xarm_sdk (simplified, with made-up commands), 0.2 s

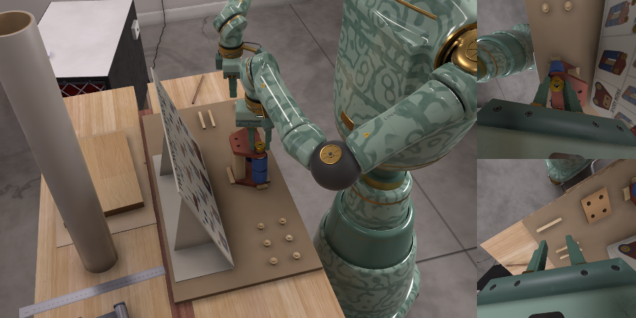R 335 -322 113, -1 0 -100, 34 94 0, 36. L 363 -33 149, 1 0 -100, 93 -38 0, 26. Base. Camera 679 791 959, -21 -68 -70, -94 33 -3
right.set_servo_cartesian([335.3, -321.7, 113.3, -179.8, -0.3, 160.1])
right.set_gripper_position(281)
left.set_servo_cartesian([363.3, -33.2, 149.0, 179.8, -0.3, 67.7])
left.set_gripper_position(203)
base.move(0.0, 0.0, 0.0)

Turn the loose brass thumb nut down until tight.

right.set_servo_cartesian([335.4, -321.6, 113.2, -179.8, -0.2, 160.1])
left.set_servo_cartesian([363.1, -33.2, 147.8, 180.3, -0.3, 64.9])
left.set_gripper_position(2)
